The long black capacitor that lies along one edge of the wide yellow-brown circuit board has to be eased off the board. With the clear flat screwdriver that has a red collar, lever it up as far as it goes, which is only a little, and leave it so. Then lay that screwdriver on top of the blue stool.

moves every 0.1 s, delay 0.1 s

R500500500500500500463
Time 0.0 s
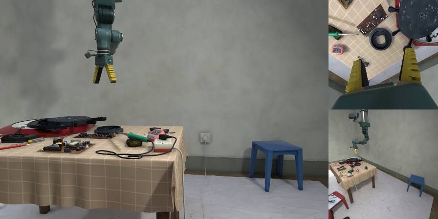C506 R426495544500600499416501555092e414439618

R496494495498499500500
R488486487496497501500
R481478479494496501500
R476472474493496502500
R474470473492495502500
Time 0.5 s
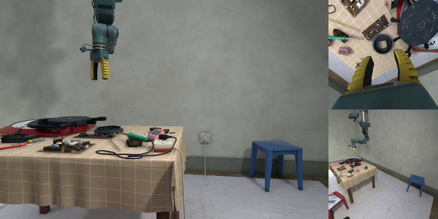C506 R420488537499600492414503551055e413438617

R474469472492494502500
R473469472492494503500
R473469471491495503500
R474469471491495503500
R474470471491495504500
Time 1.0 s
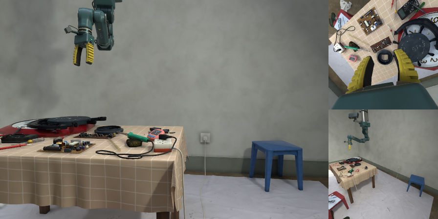C506 R405471522497597477409507541055e412433609

R473473470491495504500
R472479470491494504500
R471488470491494504500
R472500470491495504500
R477509475492496504500
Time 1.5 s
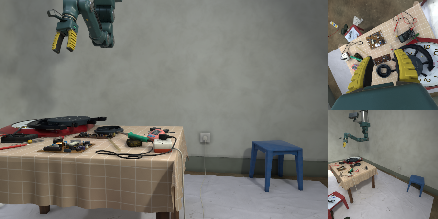C506 R390460505494592461405506530055e409429599

R484512482494497503500
R491511490496498501500
R496507495
R499503498499500501500
hold
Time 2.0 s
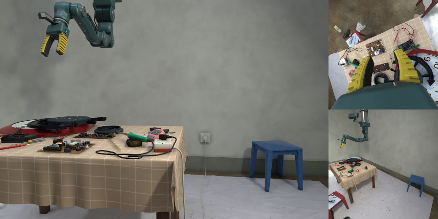C506 R383464498493588454403505525055e406430595

hold
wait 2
R500501500
R500503500
R500507500e499505500
R500511500e500511501
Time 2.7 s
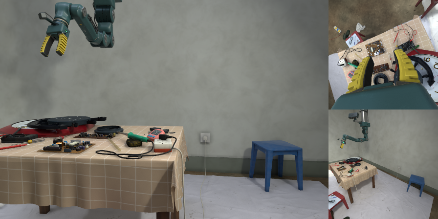C506 R383465498492588454403504525055e406431595

R500515501e500515501
R500519500e500516501
R500519500e500516501
R500517500e499516500
R500515500e499516500
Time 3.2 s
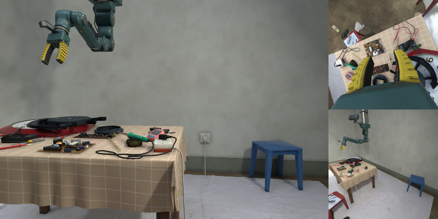C506 R383474498492588454403504525055e406438596

R500516500e500516500
R500515500e500515500
R500515500e499515500
R500514500e499515499
R500515500e499516500
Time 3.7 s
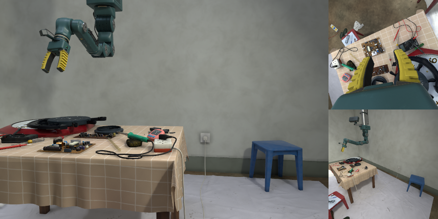C506 R383483498492588454403504525055e406447596

R500517500e500516500
R500516500e500515500
R500513500e500514500
R500513500e500514500
R500514500e500514500
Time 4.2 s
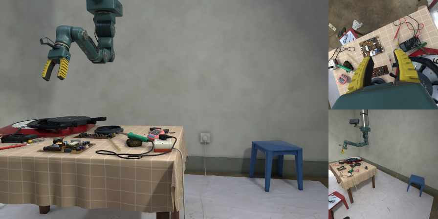C506 R383491498492588454403504525055e406455596

R500515500e500514500
R500514500e499514500
R500514500e499514500
R500514500e500514500
R500515500e499514500
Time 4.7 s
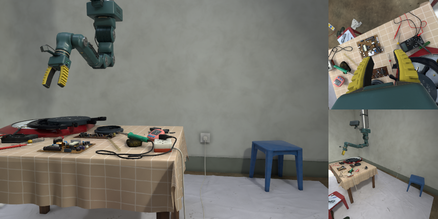C506 R383499498492588454403504525055e406463595

R500513500e499514500
R500513500e499514500
R500514500e499514500
R500515500e499514500
R500515500e499514500
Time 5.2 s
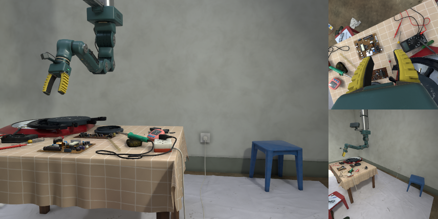C506 R383506498492588454403504525055e406471595

R500512500e499513500
R500512500e499513500
R500513500e499513500
R500514500e499513500
R500513500e499513500
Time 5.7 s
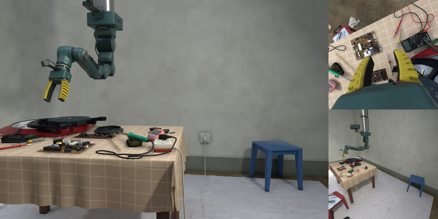C506 R383514498492588454403504525055e406478595

R500512500e499513500
R500512500e499513500
R500513500e499513500
R500514500e499513500
R500513500e499512500
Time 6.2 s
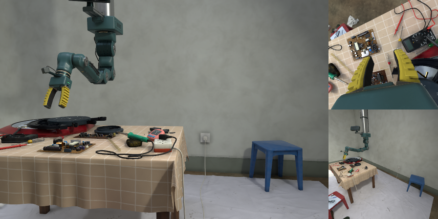C506 R383521498492588454403504525055e406485595

R500511500e499511500
R500510500e499511500
R501511500e500512500
R501512500e500512500
R500512500e499511500
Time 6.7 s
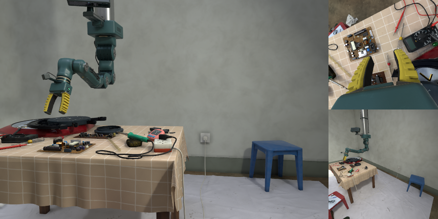C506 R383527498492588454403504525055e406492595

R500510500e499510500
R500508500e499510500
R500504500e499509499
Re500504500
hold
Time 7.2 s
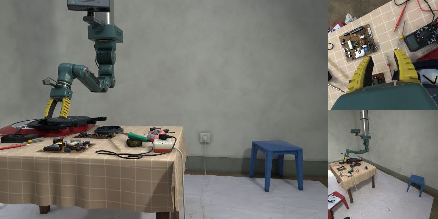C506 R383532498492588454403504525055e406497595

Re499500500
hold
R500501500500500500477
R501504500503500499500
R503509501508500498500
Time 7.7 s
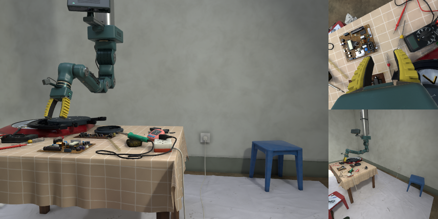C506 R383532498492588454403504525053e406498595

R505514500512500498500
R507517499515500498500
R507518500517499497500
R507518501517499497500
R506518501516500497500
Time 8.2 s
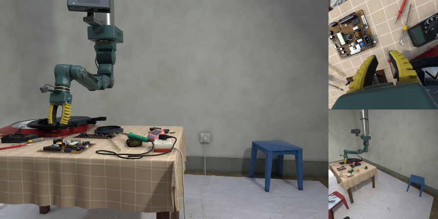C506 R386540498496597476403503525033e406492584

R507517501515500498500
R505516501511500498500
R503517500506500499500
R501517501503500500500
R500514501
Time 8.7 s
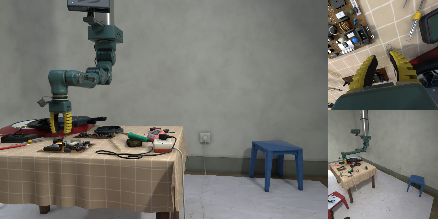C506 R389550498500600499403500526033e406485571

R500508499
R500504500
R502503500
R504503500
R505503499
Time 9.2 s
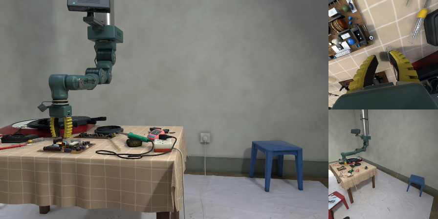C506 R389553498499600500403499526033e406485570

R506503499
R506503500
R506503500
R507503500
R507503500
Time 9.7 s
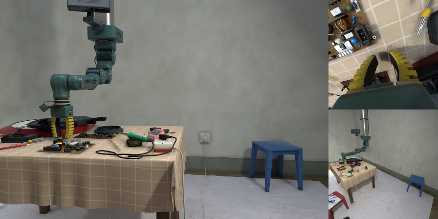C506 R391553497499600500403499526034e407485570

R506503500
hold
R499496502
R496486503500500499503
R489482504
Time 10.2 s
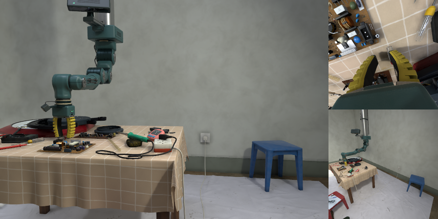C506 R392553498499600500403499526033e408485570

R483488505
R485495505
R492498503
hold
hold
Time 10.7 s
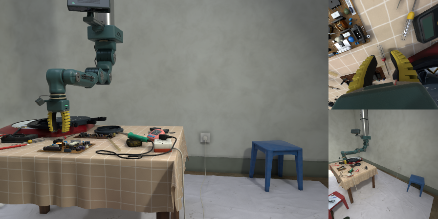C506 R386547500500600500403500526038e405485572

hold
hold
hold
R509504498500499500500
R518509496
R521511495
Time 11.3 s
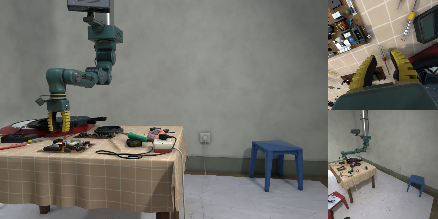C506 R387547499500600500403500525038e406485572

R517512496
R510511497
R503510499
R500506500
R500504501500499499500
